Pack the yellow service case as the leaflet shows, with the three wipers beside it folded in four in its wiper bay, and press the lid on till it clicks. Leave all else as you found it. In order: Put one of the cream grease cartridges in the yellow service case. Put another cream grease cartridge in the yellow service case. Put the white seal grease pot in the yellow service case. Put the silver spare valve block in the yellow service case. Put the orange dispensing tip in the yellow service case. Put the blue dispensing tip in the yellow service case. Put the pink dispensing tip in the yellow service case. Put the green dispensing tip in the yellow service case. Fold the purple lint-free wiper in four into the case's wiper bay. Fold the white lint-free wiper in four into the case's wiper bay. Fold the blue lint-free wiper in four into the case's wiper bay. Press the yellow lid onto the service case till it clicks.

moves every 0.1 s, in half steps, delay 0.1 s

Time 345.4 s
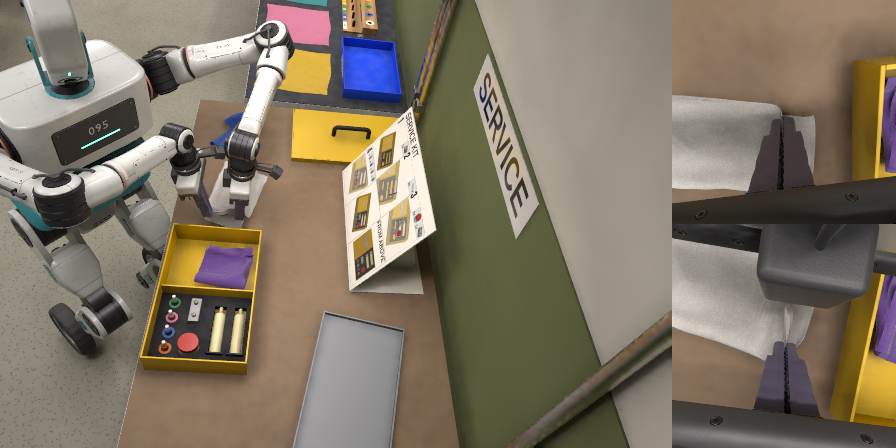C550 R452776479519598503503503400002e401697413 L472780481495600503503503400002e487689549

R502482502502500502500e498486504 L502476504500500504500
R500484504e499486506 L500480504
R500488502500500502500 L502486504502500502500
R500492502 L500490502
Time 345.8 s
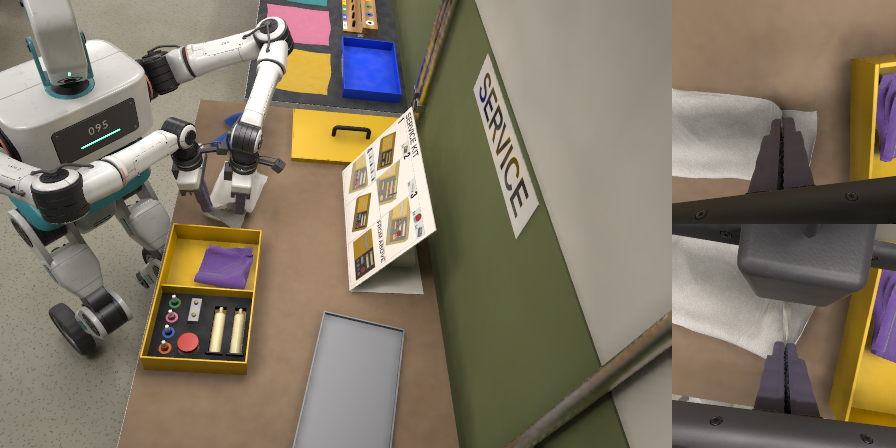C550 R452773480518598504503504400002e401695413 L472775482493600503503503400002e487688551

hold
hold
hold
R500504498502500500500 L500504498504502500500
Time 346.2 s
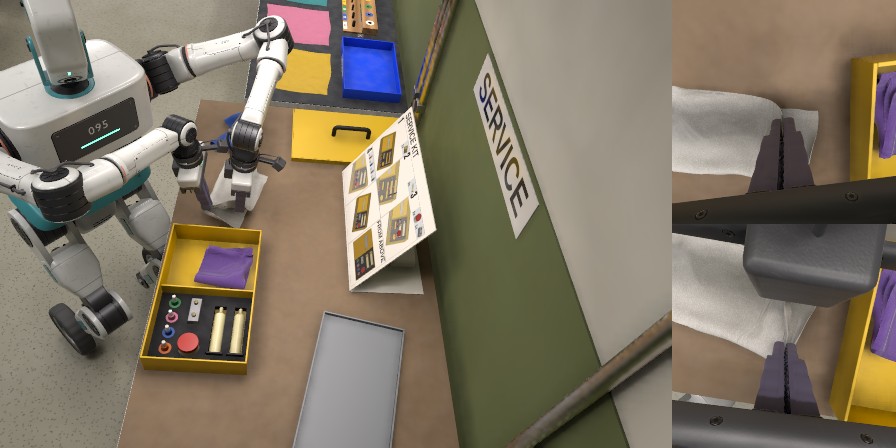C550 R452772480517598504503504400002e401695414 L472774482493600504503504400002e486688551

R500508498 L502506498508502501500
R500516496504500500500 L503510494516500501500
R500520496508498501500 L503514492524500500500
R500522496508498501500 L503516492528502500500
